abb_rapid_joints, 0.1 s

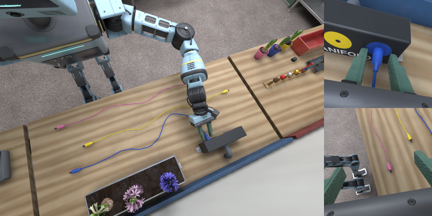R joints 98 67 -21 117 -51 93 -21, 390 -257 1109, 7 74 -67, 99 -13 -3, 110. L joints 104 62 -75 82 -125 36 33, 724 466 877, 83 0 -56, 1 -100 0, 34. Torso joints 327. Base. Camera 721 192 1562, -28 18 -94, 39 92 6
T_ROB_R: MoveAbsJ [97.7,66.7,-20.8,116.9,-51.0,92.8,-20.9], vmax, fine, tool0;
T_ROB_R: g_MoveTo 110.0;
T_ROB_L: MoveAbsJ [104.1,62.4,-75.2,81.6,-124.9,35.5,33.2], vmax, fine, tool0;
T_ROB_L: g_MoveTo 33.6;
Set_torso [327.5];
Set_base [0.0,0.0,0.0];

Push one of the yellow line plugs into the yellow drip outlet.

T_ROB_L: MoveAbsJ [103.7,65.9,-73.7,87.3,-129.1,39.6,39.6], vmax, fine, tool0;
Set_base [0.1,0.0,0.0];
